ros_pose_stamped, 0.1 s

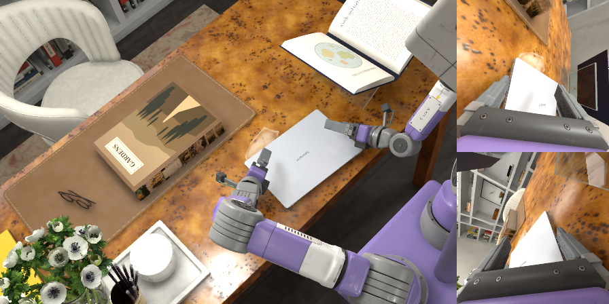R 484 -204 58, 94 20 -26, -7 -65 -76, 94. L 561 59 58, 51 -67 -54, -6 -65 76, 94. Camera -151 508 1458, 49 -25 -84, -66 -73 -17
right_pose: {position: {x: 0.4839, y: -0.2042, z: 0.0577}, orientation: {x: -0.746, y: 0.271, z: -0.516, w: 0.322}}
right_gripper: {position: 0.0940}
left_pose: {position: {x: 0.5613, y: 0.0589, z: 0.0585}, orientation: {x: 0.872, y: 0.083, z: 0.255, w: 0.409}}
left_gripper: {position: 0.0940}

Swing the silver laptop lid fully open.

right_pose: {position: {x: 0.4843, y: -0.1913, z: 0.0577}, orientation: {x: -0.746, y: 0.270, z: -0.512, w: 0.328}}
left_pose: {position: {x: 0.5604, y: 0.0570, z: 0.0584}, orientation: {x: 0.871, y: 0.082, z: 0.252, w: 0.414}}
